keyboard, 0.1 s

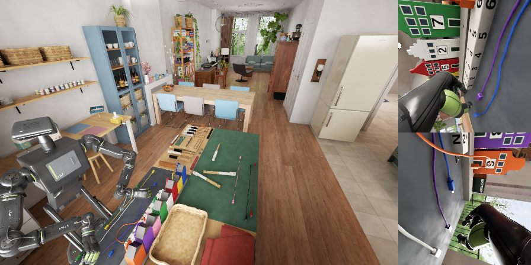R -604 1027 396, -28 61 -74, 93 -1 -36, 11, tips 15 28 124, 16 65 125, 6 43 74, -10 41 66, -22 39 60. L -399 1026 853, 19 63 75, -97 0 25, 12, tips 15 -28 125, 15 -66 125, 6 -44 74, -10 -41 66, -21 -39 59. Base. Camera 1077, -1 51 86, 100 2 0

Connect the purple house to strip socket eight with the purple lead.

R> f2 w1 L> f3 w1 x1
